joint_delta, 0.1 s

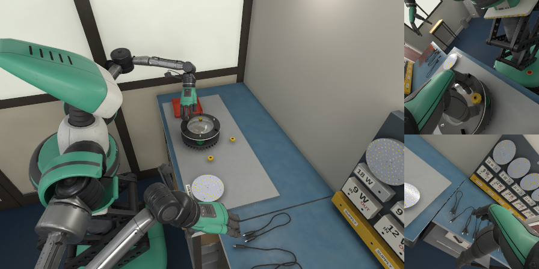R joints 111 110 -69 132 -87 79 -157, 387 -391 1017, 0 0 -100, 100 0 0, 96, tips 15 -12 123, 21 106 124, 4 106 125, -13 107 122, -28 104 102. L joints 126 66 -113 100 135 -80 -82, 458 237 915, 0 1 -100, 33 94 1, 31, tips 15 -24 124, 24 -70 125, 7 -70 126, -10 -40 66, -21 -39 59. Torso joints 167. Base. Camera 296 -664 1605, 19 72 -67, 96 -27 -1

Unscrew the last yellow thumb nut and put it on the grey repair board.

R501500502499502502500500t500500500 L466395517410512340258500t500499500m500500500r500500500l500500500 T499 B500500500
